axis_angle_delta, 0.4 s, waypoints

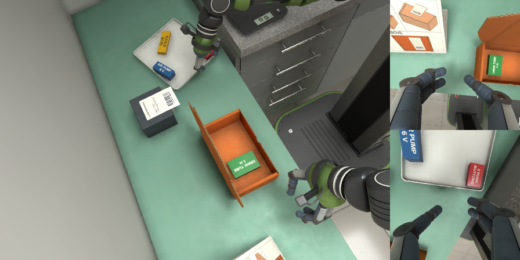R 478 -306 885, -5 -18 -98, -84 -53 14, 47, tips 0 -33 145, 12 31 146, -12 32 146. L 493 213 966, 34 0 -94, 0 -100 0, 33, tips 0 26 145, 12 -24 146, -12 -25 147. Base. Camera 669 244 1656, -6 -40 -91, -90 42 -13

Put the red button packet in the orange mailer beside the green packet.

right position: -2.2 -7.7 -1.6; rotation: -0.15 0.09 -0.98 12.7; gripper: 4.8; thumb: 0.0 0.0 0.0; index: 0.0 0.0 0.0; middle: 0.0 0.0 0.0
left position: 0.0 0.0 0.0; gripper: 3.3; thumb: 0.0 0.0 0.0; index: 0.0 0.0 0.0; middle: 0.0 0.0 0.0
base: 0.0 0.0 0.0
